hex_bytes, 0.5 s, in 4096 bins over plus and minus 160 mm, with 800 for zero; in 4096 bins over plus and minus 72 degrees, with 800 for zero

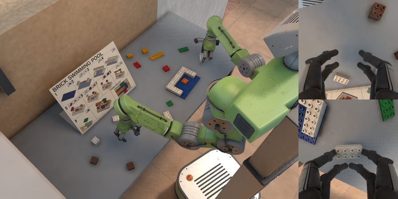R 349 1185 1128, 0 100 0, 8 0 100, 58, tips 19 -35 146, 18 39 146, -18 8 141, -18 -9 141. L -99 1180 603, 0 100 0, -79 0 -61, 50, tips 19 33 146, 18 -33 146, -18 -33 146, -18 33 147. Base. Camera 1249, 0 82 57, 100 0 0

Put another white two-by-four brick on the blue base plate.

96529D7BF7F8805A6FA878008008008008008008008008008008008008048058008008008009A3800800800800800800800800800800800800800800800
